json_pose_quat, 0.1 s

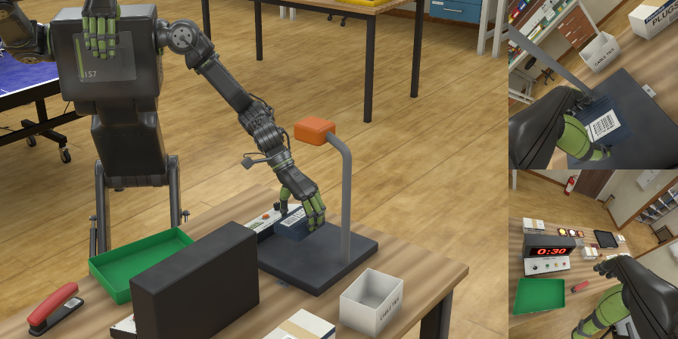R 419 85 1310, 0 0 -100, 100 0 0, 96, tips 15 -12 123, 21 106 124, 4 106 125, -13 107 122, -28 104 102. L 484 504 855, 2 0 -100, -70 -71 -1, 73, tips 15 -4 125, 21 -93 126, 4 -93 125, -13 -93 121, -28 -91 109. Camera 1976 364 1748, -90 2 -45, 4 100 -4
{"right": {"position": [0.419, 0.085, 1.310], "rotation": [0.000, 0.707, 0.707, -0.002], "gripper": 0.096, "thumb": [0.015, -0.012, 0.123], "index": [0.021, 0.106, 0.124], "middle": [0.004, 0.106, 0.125], "ring": [-0.013, 0.107, 0.122], "little": [-0.028, 0.104, 0.102]}, "left": {"position": [0.484, 0.504, 0.855], "rotation": [0.003, -0.924, 0.381, -0.008], "gripper": 0.073, "thumb": [0.015, -0.004, 0.125], "index": [0.021, -0.093, 0.126], "middle": [0.004, -0.093, 0.125], "ring": [-0.013, -0.093, 0.121], "little": [-0.028, -0.091, 0.109]}}

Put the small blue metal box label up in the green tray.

{"right": {"position": [0.418, 0.085, 1.310]}, "left": {"position": [0.488, 0.452, 0.860], "rotation": [0.002, -0.918, 0.397, -0.008], "gripper": 0.059, "thumb": [0.016, -0.050, 0.116], "index": [0.021, -0.066, 0.125], "middle": [0.004, -0.078, 0.124], "ring": [-0.012, -0.085, 0.121]}}
